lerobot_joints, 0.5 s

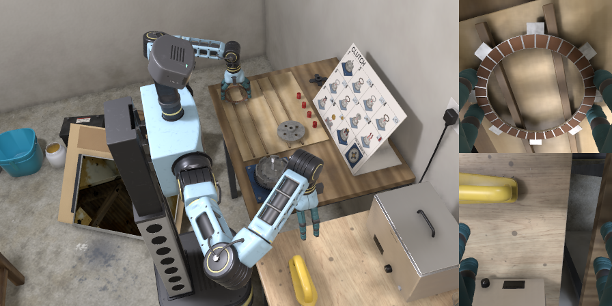R joints -6 93 33 123 -72 110 127, 340 -359 252, 0 0 -100, 0 100 0, 112, tips 19 -66 131, 19 66 131, -19 66 131, -19 -66 131. L joints 110 103 -123 120 -101 81 6, 330 437 27, 0 0 -100, 97 -22 0, 100, tips 19 58 132, 19 -58 132, -19 -58 132, -19 58 132. Torso joints 702. Base. Camera 70 -996 1335, 9 64 -76, 97 -23 -8
{"right_j1.pos": -5.9, "right_j2.pos": 93.4, "right_j3.pos": 32.7, "right_j4.pos": 122.7, "right_j5.pos": -71.8, "right_j6.pos": 110.1, "right_j7.pos": 127.3, "right_grip.pos": 100, "right_thumb_x.pos": 18.6, "right_thumb_y.pos": -65.9, "right_thumb_z.pos": 131.1, "right_index_x.pos": 18.6, "right_index_y.pos": 65.8, "right_index_z.pos": 131.2, "right_middle_x.pos": -18.6, "right_middle_y.pos": 65.8, "right_middle_z.pos": 131.2, "right_ring_x.pos": -18.6, "right_ring_y.pos": -65.8, "right_ring_z.pos": 131.2, "left_j1.pos": 109.6, "left_j2.pos": 103.4, "left_j3.pos": -122.7, "left_j4.pos": 120.3, "left_j5.pos": -100.8, "left_j6.pos": 80.6, "left_j7.pos": 6.1, "left_grip.pos": 90, "left_thumb_x.pos": 18.9, "left_thumb_y.pos": 58.0, "left_thumb_z.pos": 131.6, "left_index_x.pos": 18.6, "left_index_y.pos": -58.3, "left_index_z.pos": 131.9, "left_middle_x.pos": -18.6, "left_middle_y.pos": -57.9, "left_middle_z.pos": 131.7, "left_ring_x.pos": -18.6, "left_ring_y.pos": 58.1, "left_ring_z.pos": 131.8, "t1.pos": 702.0, "forward.pos": 0.0, "left.pos": 0.0, "turn_left.pos": 0.0}

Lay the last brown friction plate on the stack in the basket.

{"right_j1.pos": -6.0, "right_j2.pos": 93.4, "right_j3.pos": 32.7, "right_j4.pos": 122.7, "right_j5.pos": -71.8, "right_j6.pos": 110.1, "right_j7.pos": 127.2, "right_grip.pos": 100, "right_thumb_x.pos": 18.6, "right_thumb_y.pos": -65.8, "right_thumb_z.pos": 131.2, "right_index_x.pos": 18.6, "right_index_y.pos": 65.7, "right_index_z.pos": 131.2, "right_middle_x.pos": -18.6, "right_middle_y.pos": 65.7, "right_middle_z.pos": 131.2, "right_ring_x.pos": -18.6, "right_ring_y.pos": -65.7, "right_ring_z.pos": 131.2, "left_j1.pos": 113.2, "left_j2.pos": 101.6, "left_j3.pos": -112.1, "left_j4.pos": 127.8, "left_j5.pos": -93.2, "left_j6.pos": 93.2, "left_j7.pos": 15.1, "left_grip.pos": 76, "left_thumb_x.pos": 18.8, "left_thumb_y.pos": 52.7, "left_thumb_z.pos": 133.3, "left_index_x.pos": 18.6, "left_index_y.pos": -50.5, "left_index_z.pos": 132.9, "left_middle_x.pos": -18.6, "left_middle_y.pos": -50.0, "left_middle_z.pos": 133.1, "left_ring_x.pos": -18.6, "left_ring_y.pos": 50.2, "left_ring_z.pos": 133.3, "t1.pos": 702.1, "forward.pos": 0.1, "left.pos": 0.0, "turn_left.pos": 0.0}
